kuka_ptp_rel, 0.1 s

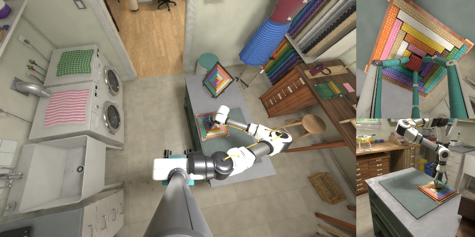R joints 68 75 -102 126 63 -67 -42, 399 -350 56, 1 0 -100, -16 99 0, 43, tips 0 -28 199, 24 14 199, -24 14 199. Torso joints 486. Base. Camera 31 -12 1165, 36 0 -93, -1 -100 -1

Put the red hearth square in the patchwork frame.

PTP_REL {A1 -0.19, A2 -0.51, A3 -0.08, A4 -0.77, A5 0.49, A6 0.10, A7 -0.34}
GRIP(28.1)
